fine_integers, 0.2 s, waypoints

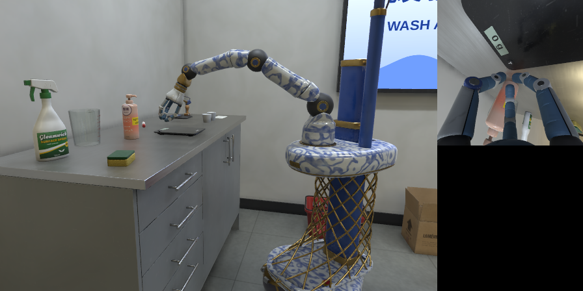R 611 -461 994, 45 -21 -87, 25 96 -11, 14, tips 0 -17 147, 11 6 147, -15 8 147. Camera 1112 963 1186, -48 -85 -22, -87 49 0
61091,-46068,99371,2958,26254,-2254,1438,0,-1659,14659,1060,635,14699,-1458,799,14679

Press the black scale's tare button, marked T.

61147,-47078,99448,2964,26151,-2281,464,0,-1159,14659,560,335,14699,-958,599,14680
